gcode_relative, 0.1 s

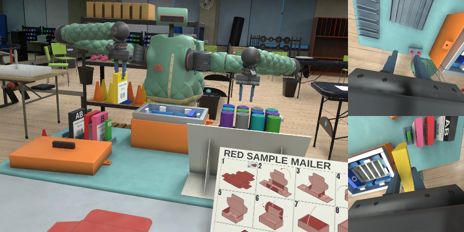R 720 -11 358, 0 0 -100, 7 -100 0, 28. L 561 601 271, 0 0 -100, 13 -99 0, 40. Camera 2077 763 586, -91 -32 -27, -34 94 5

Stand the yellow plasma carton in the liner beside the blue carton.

T1 G91 G1 X-7.1 Y23.5 Z0.8 A0.0 B0.0 C0.0 S0.0
